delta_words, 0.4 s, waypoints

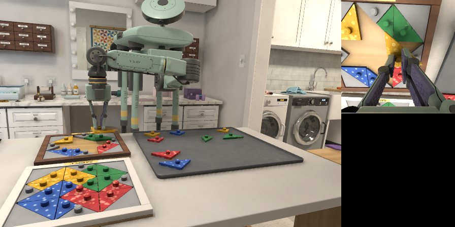R -260 210 822, 1 100 1, 91 -1 41, 13. Base. Camera 293, 1 19 98, 100 -4 0

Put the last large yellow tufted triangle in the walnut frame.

R left 76 down 17 away 14 cw 6 close 13 B500500500
